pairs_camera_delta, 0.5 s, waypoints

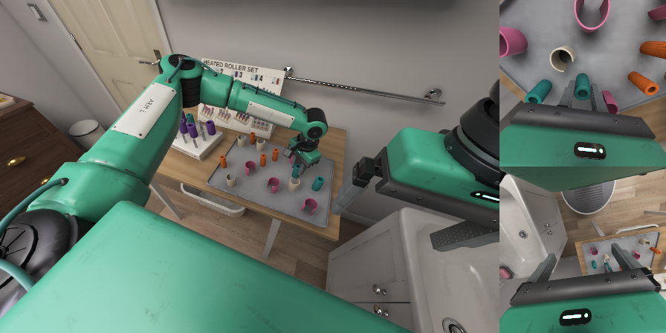R 179 71 215, 0 63 78, -92 -30 24, 110. L 187 7 647, 0 63 78, -47 -69 56, 30. Camera 559, 0 -63 -77

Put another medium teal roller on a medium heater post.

R: position x=+0 y=+0 z=+0 | L: position x=+0 y=-29 z=-36 grip=-5
